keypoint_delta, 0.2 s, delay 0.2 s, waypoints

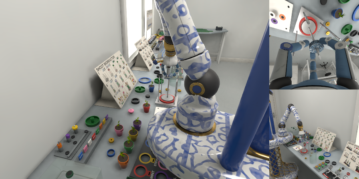R 206 403 913, 7 97 24, 32 -25 91, 38, tips 0 -24 144, 26 10 146, -27 11 146. Base. Camera 602, -1 48 88, 100 2 0

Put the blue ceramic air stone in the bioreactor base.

R490536476524486566513474534t500500500i489499496m511499497 B500500500
